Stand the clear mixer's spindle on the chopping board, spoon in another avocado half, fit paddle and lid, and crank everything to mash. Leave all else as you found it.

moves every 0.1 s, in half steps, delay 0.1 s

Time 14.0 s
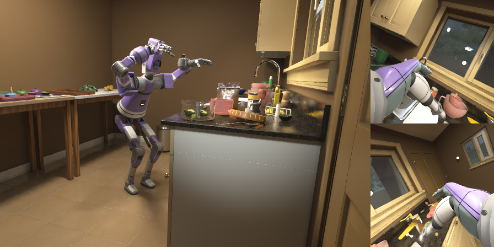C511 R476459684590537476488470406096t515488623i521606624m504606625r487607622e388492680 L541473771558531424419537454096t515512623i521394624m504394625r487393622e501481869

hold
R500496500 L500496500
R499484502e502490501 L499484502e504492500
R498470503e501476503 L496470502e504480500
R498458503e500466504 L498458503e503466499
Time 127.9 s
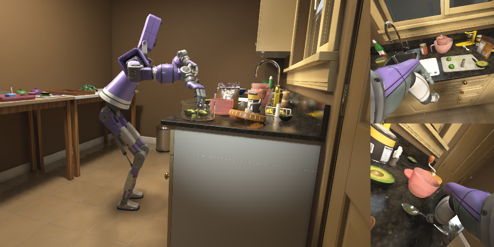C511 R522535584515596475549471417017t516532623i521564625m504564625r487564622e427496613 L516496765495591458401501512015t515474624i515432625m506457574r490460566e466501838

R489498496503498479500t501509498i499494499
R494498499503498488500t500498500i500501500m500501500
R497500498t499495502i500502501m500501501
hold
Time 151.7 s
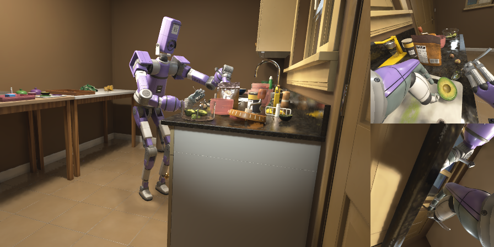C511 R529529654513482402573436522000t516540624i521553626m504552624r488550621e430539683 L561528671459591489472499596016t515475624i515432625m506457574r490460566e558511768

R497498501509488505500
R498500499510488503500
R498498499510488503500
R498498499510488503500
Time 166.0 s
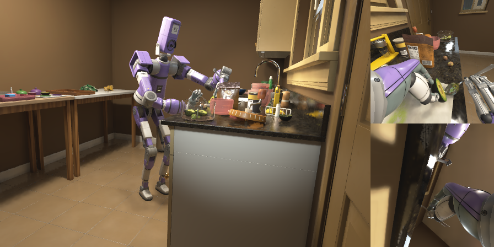C511 R526531665512482402543412521000t515540624i521553625m504553624r488548621e438542691 L554529668453588489476499597016t515475624i515432625m506457574r490460566e556513765

hold
R500500500
hold
hold
hold
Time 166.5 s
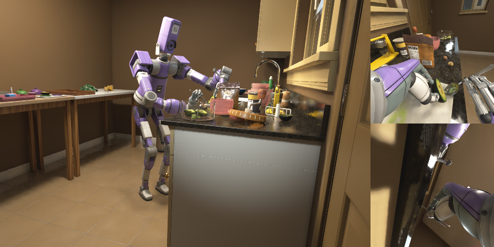C511 R526531665512482402542412521000t515540624i521553625m504553624r488548621e438543692 L554529668453587489476499597016t515475624i515432625m506457574r490460566e556513765

hold
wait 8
R502502501 L498498499
R503504499501498498500
R503504499500496496500 L497496498
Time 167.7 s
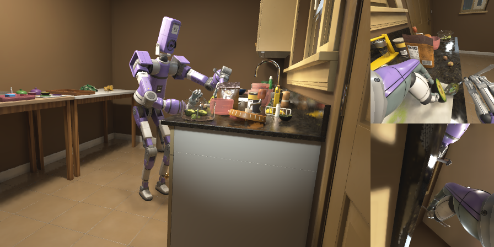C511 R526531665512482402542412521000t515540624i521553625m504553624r488548621e438543692 L554529668453587489476499597016t515475624i515432625m506457574r490460566e556513765

R501504498
R503504499500498496500 L496496500
R503504499502498497500
R503504499502498497500 L496496500
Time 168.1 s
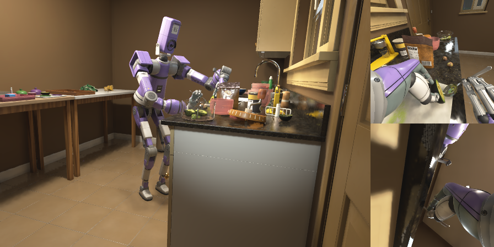C511 R527532664513482402539411522000t515540624i521553625m504553624r488548621e439543692 L553528668453588490476499597016t515475624i515432625m506457574r490460566e556513764

R501502498500498496500
hold
R500500500
hold
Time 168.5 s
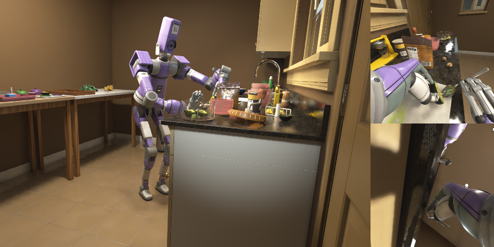C511 R527532664514482403537410522000t515540624i521553625m504553624r488548621e439543693 L553528668453588489476499597016t515475624i515432625m506457574r490460566e556513764

hold
Ri500494498
hold
hold
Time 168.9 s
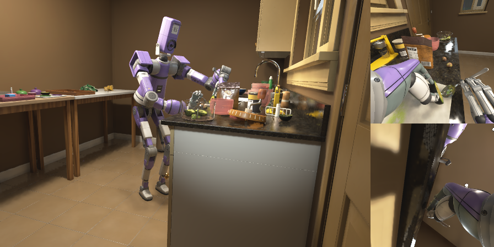C511 R527532664514482403537410522000t515540624i521553625m504553624r488548621e439543693 L553528668453587489476499597016t515475624i515432625m506457574r490460566e556513764

hold
hold
hold
hold
hold
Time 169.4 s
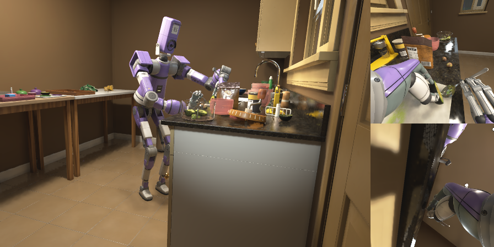C511 R527532664514482403537410522000t516540624i522553625m504553624r488548621e439543693 L553528668453587489476499597016t515475624i515432625m506457574r490460566e556513764

R500500500500498500500 L498498499
R501502498501498498500 L496498500
R501502498502498497500 L494498499
R501502498500498496500 L494500499
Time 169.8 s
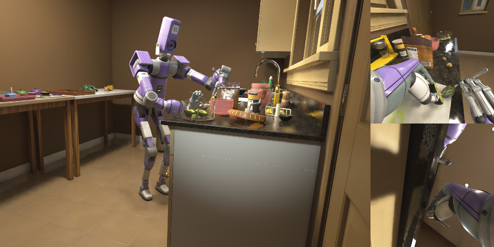C511 R527532664515482403536409522000t516540624i522553625m504553624r488548621e439543692 L552528668453587489476499597016t515475624i515432625m506457574r490460566e556513764

R501502498500498496500 L494498499
R501502498500498496500 L494498499
R501502498502498497500 L494498499
R500502500501496498500 L494500499
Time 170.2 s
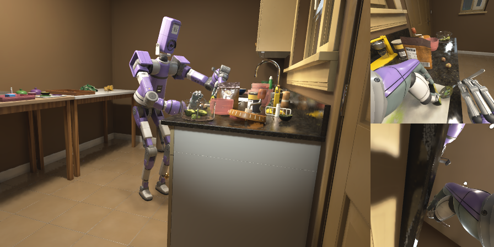C511 R528533664515482403533408522000t516540624i522553625m504553624r488548621e440543693 L551527667453588489476499597016t515475624i515432625m506457574r490460566e556513764

R500502500501498498500
hold
hold
L500498500
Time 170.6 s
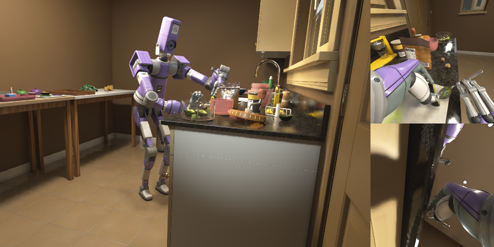C511 R528533664516483403531408522000t516540624i522553625m504553624r488548621e440543693 L550527667453588489476499597016t515475624i515432625m506457574r490460566e555513764

L502496501i501500500
L509498501
L514502504e506494506
L511506502i499500500
